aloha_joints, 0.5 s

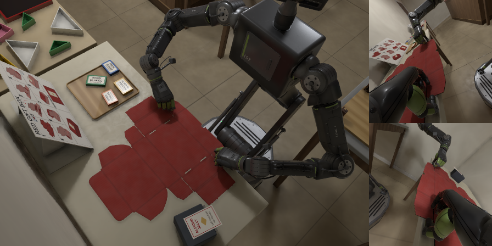R joints 17 55 -29 108 94 -64 -58, 379 -200 1, 3 17 -99, 16 97 17, 16, tips 17 24 107, 17 67 107, 6 43 75, -10 40 66, -21 39 59. L joints 19 52 -34 113 85 -61 -48, 371 156 0, 4 -16 -99, -19 97 -16, 16, tips 17 -25 107, 17 -67 107, 6 -43 75, -10 -40 66, -21 -39 59. Torso joints 415. Base. Camera 881 418 1171, -37 -37 -85, -76 65 5
[0.325, 0.908, -0.590, 1.977, 1.491, -1.056, -0.831, 0.16, 0.017, -0.025, 0.107, 0.017, -0.067, 0.107, 0.006, -0.043, 0.075, -0.010, -0.040, 0.066, -0.021, -0.039, 0.059, 0.296, 0.959, -0.504, 1.884, 1.638, -1.124, -1.008, 0.16, 0.017, 0.024, 0.107, 0.017, 0.067, 0.107, 0.006, 0.043, 0.075, -0.010, 0.040, 0.066, -0.021, 0.039, 0.059, 0.415, 0.000, 0.000, 0.000]

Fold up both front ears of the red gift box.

[0.301, 0.938, -0.572, 1.996, 1.517, -1.045, -0.842, 0.01, 0.018, -0.029, 0.105, 0.017, -0.067, 0.107, 0.006, -0.043, 0.075, -0.010, -0.040, 0.067, -0.021, -0.039, 0.059, 0.280, 0.956, -0.513, 1.941, 1.600, -1.092, -0.952, 0.01, 0.017, 0.030, 0.105, 0.017, 0.067, 0.107, 0.006, 0.044, 0.075, -0.010, 0.040, 0.067, -0.021, 0.039, 0.059, 0.415, 0.000, 0.000, 0.000]
